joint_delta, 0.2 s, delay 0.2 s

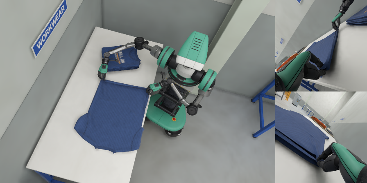R joints -40 67 50 79 132 -54 -73, 429 -597 853, 35 15 -93, 85 36 38, 0, tips 15 40 124, 21 49 125, 6 50 127, -13 47 122, -28 49 109. L joints 44 6 -84 126 -12 -84 54, 298 -196 852, 28 -25 -92, -72 58 -38, 0, tips 15 -37 126, 21 -52 126, 9 -52 127, -12 -47 122, -28 -49 109. Torso joints 193. Base. Camera 1395 120 2623, -50 -19 -85, -53 84 12

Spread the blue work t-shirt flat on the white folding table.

R504505494492504496496500t505531484i498482491m499488494l500500500 L500503501499502504500500t504463482i499518491m496513492r500499500l500500500 B500500500
